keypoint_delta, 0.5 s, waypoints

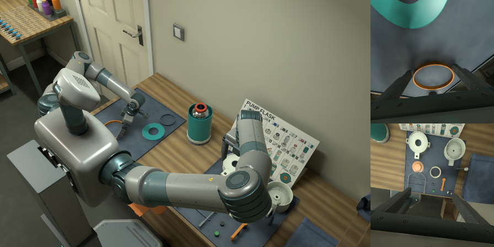R 215 1004 701, 0 100 0, 73 0 -69, 128. L -349 1368 1216, -43 90 4, -10 0 -100, 128. Base. Camera 1393, 1 73 68, 100 -1 0

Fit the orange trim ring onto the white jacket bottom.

R500500500 L493502501501501504500501495 B500500500
